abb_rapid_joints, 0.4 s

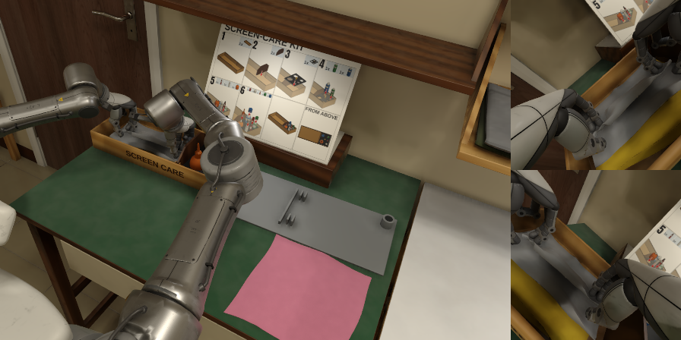R joints 100 20 -88 54 -101 60 -127, 761 98 28, -2 0 -100, 99 12 -2, 20, tips 16 33 134, 25 69 135, 6 69 136, -11 44 71. L joints 63 57 -51 94 61 -69 37, 768 288 28, -2 0 -100, -98 19 2, 20, tips 16 -33 134, 25 -69 135, 6 -68 135, -11 -43 71. Torso joints 500. Base. Camera -63 -428 800, 72 24 -65, 39 -92 9
T_ROB_R: MoveAbsJ [99.7,20.4,-88.2,53.5,-101.3,59.8,-126.7], vmax, fine, tool0;
T_ROB_R: g_MoveTo 19.9;
T_ROB_R: Set_thumb [15.6,32.8,134.3];
T_ROB_R: Set_index [25.3,68.9,135.5];
T_ROB_R: Set_middle [6.5,69.1,135.6];
T_ROB_R: Set_ring [-11.0,43.5,70.9];
T_ROB_L: MoveAbsJ [62.5,57.3,-50.5,93.8,60.8,-69.1,36.9], vmax, fine, tool0;
T_ROB_L: g_MoveTo 19.7;
T_ROB_L: Set_thumb [15.6,-32.6,134.2];
T_ROB_L: Set_index [25.5,-68.7,135.4];
T_ROB_L: Set_middle [6.4,-68.4,134.7];
T_ROB_L: Set_ring [-10.7,-43.3,71.1];
Set_torso [499.8];
Set_base [0.0,0.0,0.0];

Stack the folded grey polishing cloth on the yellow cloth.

T_ROB_R: MoveAbsJ [99.5,20.2,-88.1,53.0,-101.1,59.8,-127.1], vmax, fine, tool0;
T_ROB_R: g_MoveTo 22.8;
T_ROB_R: Set_thumb [15.6,30.7,134.3];
T_ROB_R: Set_index [26.4,70.3,135.5];
T_ROB_R: Set_middle [7.2,70.3,135.2];
T_ROB_R: Set_ring [-11.0,43.5,71.0];
T_ROB_L: MoveAbsJ [62.6,57.1,-50.6,93.2,61.3,-69.3,36.6], vmax, fine, tool0;
T_ROB_L: g_MoveTo 24.2;
T_ROB_L: Set_thumb [15.6,-30.6,134.2];
T_ROB_L: Set_index [25.5,-70.7,135.4];
T_ROB_L: Set_middle [7.2,-72.4,135.9];
T_ROB_L: Set_ring [-10.7,-43.2,70.9];
Set_base [0.1,0.0,0.0];
